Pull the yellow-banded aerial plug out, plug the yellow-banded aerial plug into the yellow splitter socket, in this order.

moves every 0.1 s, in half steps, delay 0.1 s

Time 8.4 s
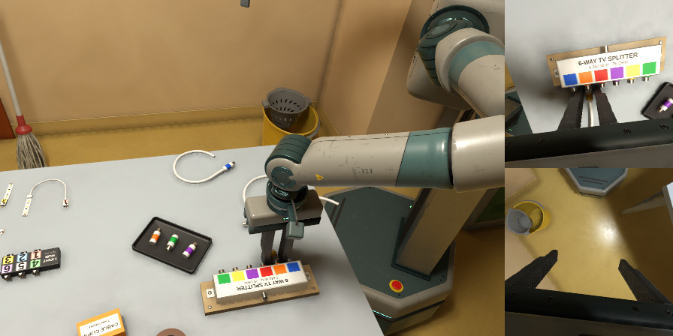C544 R510622546500600500460500408128e570569605 L523680365500600500403500477024e596575340

hold
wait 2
L502498508
L500496513
L497496523
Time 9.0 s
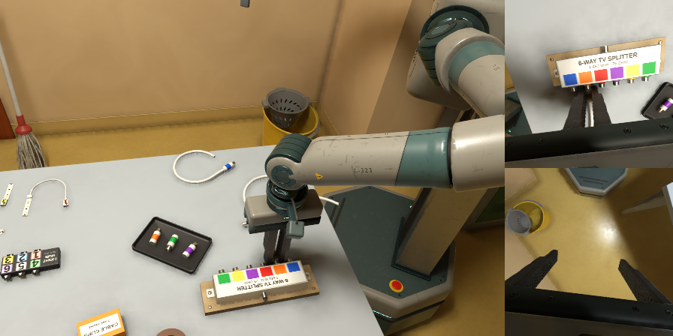C544 R510622545500600500460500408128e570569605 L523680365500600499403500476012e596575340

L496494530503500501500
L489478534
L477462530
R503498503 L452452511
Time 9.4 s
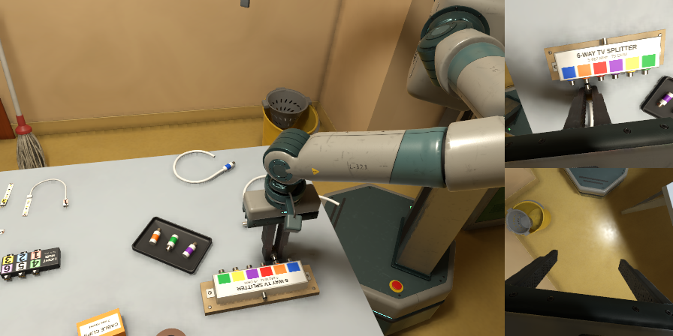C544 R510622546500600500460500408128e570569605 L522679368500600500403500476012e595576340

R504498498 L426460496
L409486480
L407514470
R503498501 L431532470
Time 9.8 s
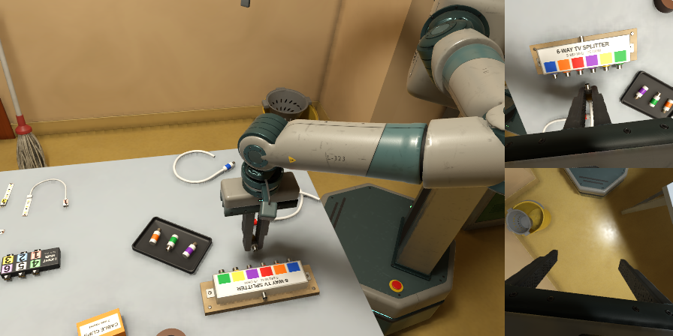C544 R510622546500600500460500408128e570569605 L510674368500600501403501476012e588579341

R503498503 L458538475
L484528483
L496514491
hold
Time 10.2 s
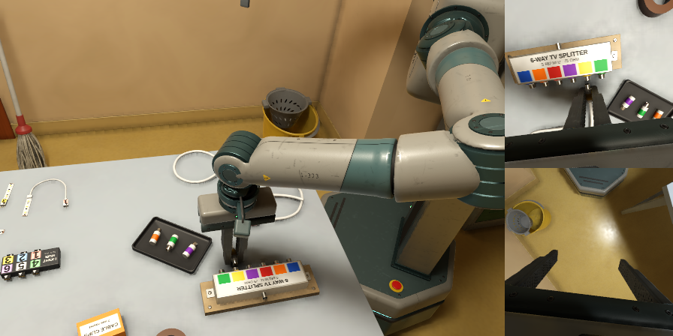C544 R510622546500600500460500408128e570569605 L503680364500600500403500476012e581585341

hold
hold
L502498495
L503500488
L507500481
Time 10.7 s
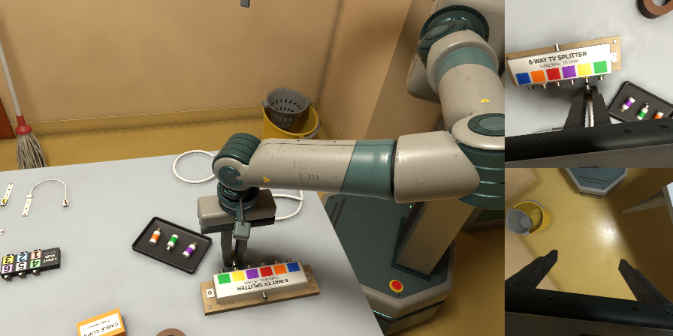C544 R510622546500600500460500408128e570569605 L503680363500600500403500476012e581585341

L507498477
L508498474
L510498474
L508498474
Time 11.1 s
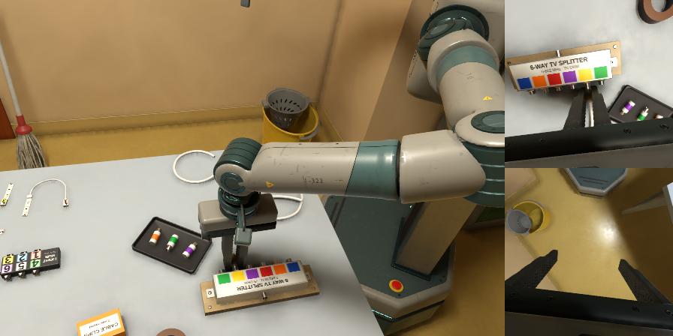C544 R510622546500600500460500408128e570569605 L503680361500600501403500476012e582584341

hold
hold
hold
hold
L504498494
